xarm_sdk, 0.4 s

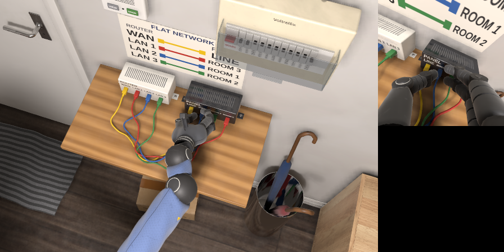R 660 -794 94, 77 -24 -59, -9 -96 27, 12, tips 0 -18 176, 15 16 178, -15 17 178. Base. Camera 34 -766 1432, 40 0 -91, 0 -100 0
arm.set_servo_cartesian([660.1, -794.4, 94.1, 155.6, -49.5, 13.7])
arm.set_gripper_position(69)
arm.move_thumb(0.0, -18.3, 176.4)
arm.move_index(15.2, 16.5, 178.3)
arm.move_middle(-15.2, 16.8, 177.7)
base.move(0.0, 0.0, 0.0)

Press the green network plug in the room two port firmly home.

arm.set_servo_cartesian([651.6, -840.6, 71.4, 155.8, -49.6, 13.7])
arm.move_index(15.2, 16.1, 178.2)
arm.move_middle(-15.2, 16.4, 177.7)
